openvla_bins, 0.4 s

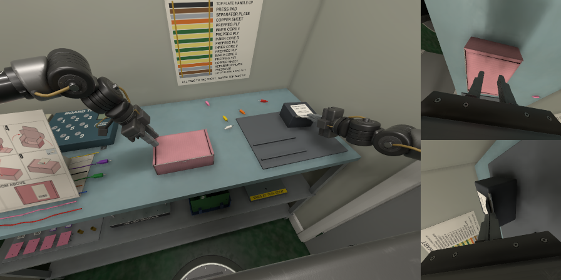R 443 -104 705, -25 -38 89, 10 91 41, 0. L -199 -3 570, 39 54 75, -22 -73 64, 30. Base. Head -10 47. Camera 541, 0 -68 -73

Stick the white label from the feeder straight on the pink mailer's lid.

128 110 108 128 128 128 0 128 128 128 128 128 128 70 128 128 128 128 128
